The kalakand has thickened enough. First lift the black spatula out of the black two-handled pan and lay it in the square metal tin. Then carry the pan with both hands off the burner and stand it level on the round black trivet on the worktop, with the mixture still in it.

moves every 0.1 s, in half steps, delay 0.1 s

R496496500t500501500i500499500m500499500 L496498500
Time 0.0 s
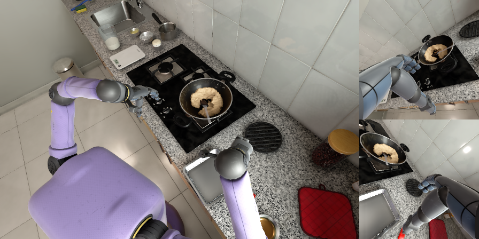C557 R527659310500600501557499582083t517489604i526592607m507592607e525663233 L450654365500600500443500418083t517511604i526408607m507408607e369635373

R495498504500502500500t500511501i500488500m500488500
R494500515500506500500
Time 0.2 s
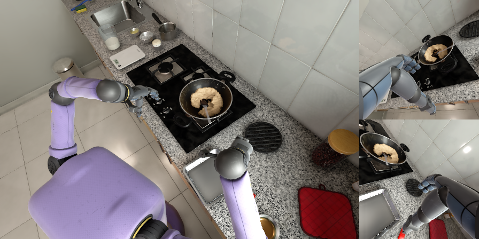C557 R527659310500600501557500582083t517490604i526591607m507591607e525663233 L450654365499600500443500418083t517511604i526408607m507408607e369635373

R489504533498512499500t500515501i500489500m500489500
R484508551498520499500t500513500i500489500m500489500
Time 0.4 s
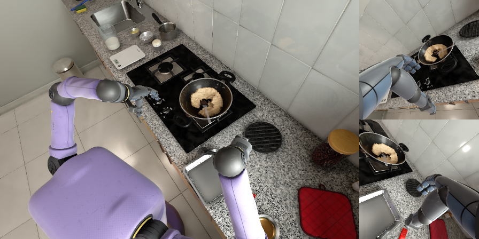C557 R527659313500600501559500580067t517499605i526581607m507581607e525662234 L450654365499600500443500418083t517511604i526408607m507408607e369635373

R480512572498528499500t500513500i500488500m500488500
R476516591499534497500t500505500i500488500m500488500
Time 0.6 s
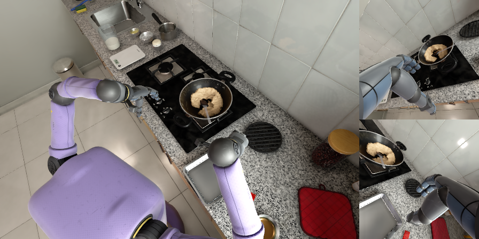C557 R525661319500600500566500575053t517507606i526575607m507575607e524660239 L450654365499600500443500418083t517511604i526408607m507408607e369635373

R473516600499538497500t500504500i500495500m500495500
R472518605498542499500t500503500i500496500m500496500e470456605
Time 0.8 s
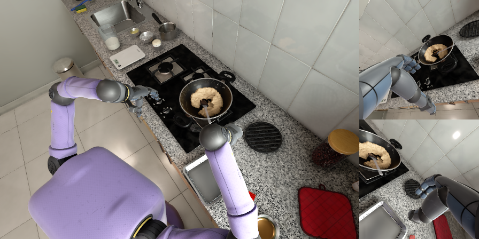C557 R523663330500600499576500566042t517511606i526568607m507568607e523656247 L450654365499600500443500418083t517511604i526408607m507408607e369635373

R471518606498542499500
R471518606499540497500t500502500i500496499m500497499
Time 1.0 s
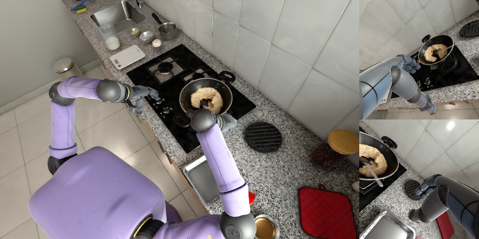C557 R520665341500600498585501553039t517513606i526567607m507567607e520651258 L450654365499600500443500418083t517511604i526408607m507408607e369635373

R473518607499540497500t501510499i500492498m500495499
R473518607499542497500t500501500i500501500m500501500
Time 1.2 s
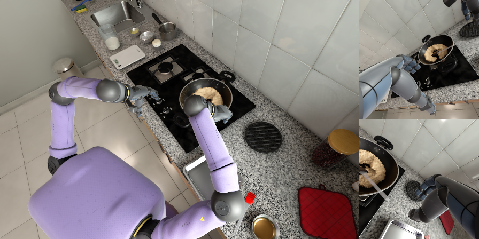C557 R517668353500600497592501539035t517514606i526565606m507565606e515648271 L450654365499600500443500418083t517511604i526408607m507408607e369635373

R474518599499538497500
R476516583499532497500
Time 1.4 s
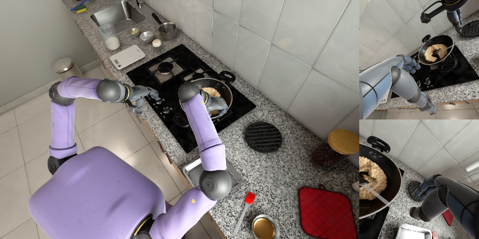C557 R515670365500600496597501524031t517517605i526564606m507564606e508647285 L450654365499600500443500418083t517511604i526408607m507408607e369635373

R480516572501530498500i500501500m500501500
R484522562501526498500
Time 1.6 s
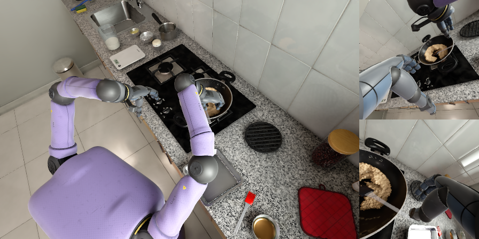C557 R512672374500600496599501513035t517515606i526566607m507566607e500648296 L449654365499600500443500418083t517511604i526408607m507408607e369635373

R485528552501520498500 L499498497
R488530544501516498500
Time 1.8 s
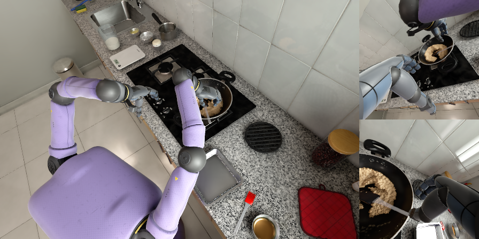C557 R511675381500600495600501503036t517515606i526566606m507566606e492651306 L449654365499600500443500418083t517511604i526408607m507408607e369635373

R490542532501514498500
R493554519500510500500
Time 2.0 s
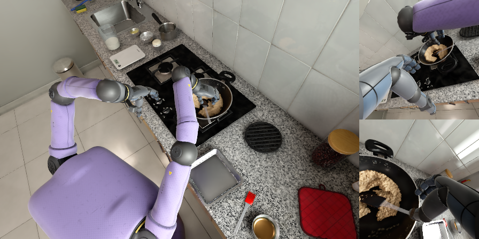C557 R509679386500600495600500498036t517515606i526566606m507566606e485655313 L449654365499600500443500418083t517511604i526408607m507408607e369635373

R497546505500504500500
R498528496
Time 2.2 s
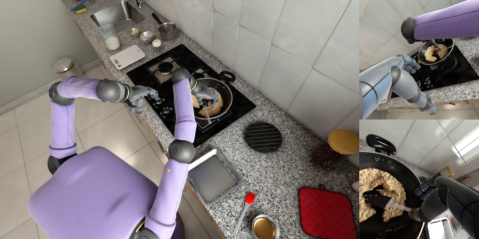C557 R509685388499600495600500494036t517515606i526566606m507566606e483659316 L449654365499600500443500418083t517511604i526408607m507408607e369635373

R499512495
hold
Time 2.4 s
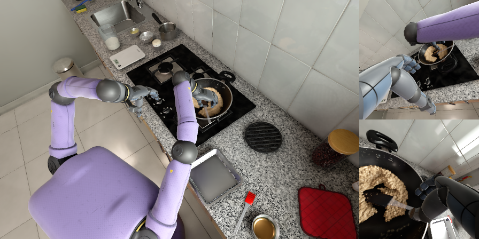C557 R509688387500600495600500494036t517515606i526566606m507566606e485660315 L450654365499600500443500418083t517511604i526408607m507408607e369635373

hold
hold
R499498495
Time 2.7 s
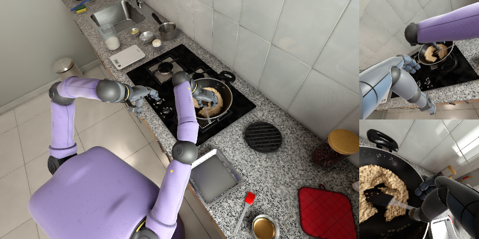C557 R509688388500600495600500494036t517515606i526566606m507566606e485661315 L449654365499600500443500418083t517511604i526408607m507408607e369635373

hold
R498500496t500503500i500498500m500499500
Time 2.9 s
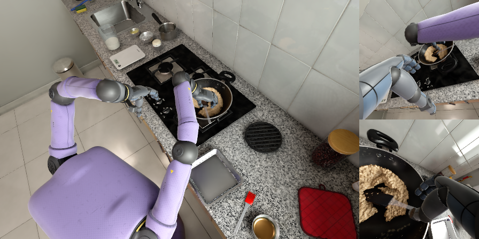C557 R509688387500600495600500495036t517515606i526566606m507566606e485661315 L449654365499600500443500418083t517511604i526408607m507408607e369635373

R498508496t500509499i500494499m500497500
R497520498t500504500i500497500m500499500
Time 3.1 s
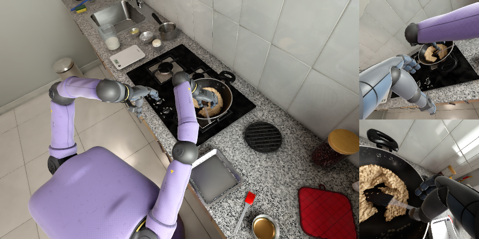C557 R509689387500600495600500495034t517516606i526565606m507565606e486661315 L449654365500600500443500418083t517511604i526408607m507408607e369635373

R497530498500498500500t501510498i500493498m500496499
R495536497t500497500i500501500m500501500
